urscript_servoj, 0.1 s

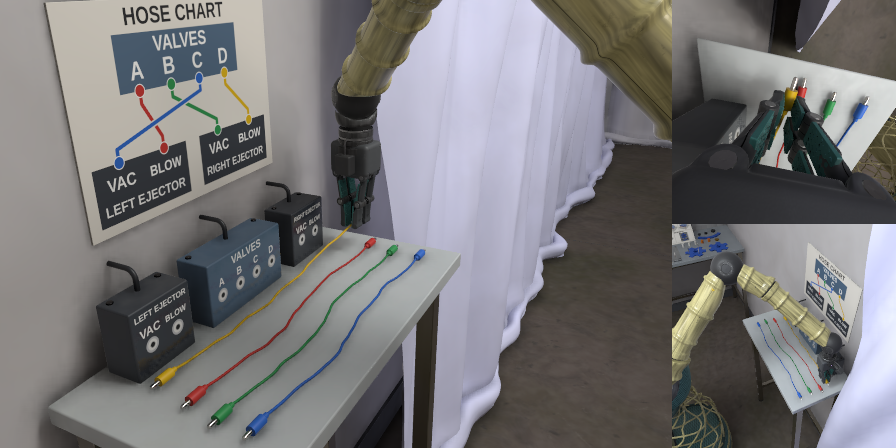R joints 137 -12 -36 101 41 -53 50, 725 -426 967, 1 0 -100, -99 15 -1, 12. Torso joints 556. Camera 305 540 1384, 40 -83 -38, -91 -42 -2
servoj([2.3971, -0.2013, -0.6304, 1.7702, 0.7131, -0.9314, 0.8649])
rq_move(228)
set_torso([0.556])

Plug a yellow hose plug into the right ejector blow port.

servoj([2.4357, -0.1898, -0.5990, 1.7921, 0.6595, -0.9178, 0.7355])
rq_move(255)
